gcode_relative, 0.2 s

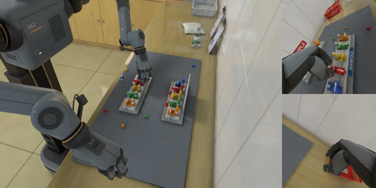R 612 -352 250, 1 1 -100, 100 3 1, 28, tips 17 24 123, 25 68 125, 6 69 124, -13 40 67. L 457 218 80, 0 0 -100, -75 67 0, 23, tips 17 -27 123, 25 -66 124, 6 -66 124, -13 -40 66. Base. Camera 786 -545 755, -29 66 -69, 92 40 0

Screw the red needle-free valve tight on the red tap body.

T1 G91 G1 X0.0 Y0.0 Z0.0 A0.0 B0.0 C0.0 S27.7
T2 G91 G1 X0.0 Y0.0 Z0.0 A0.2 B0.2 C8.9 S22.8
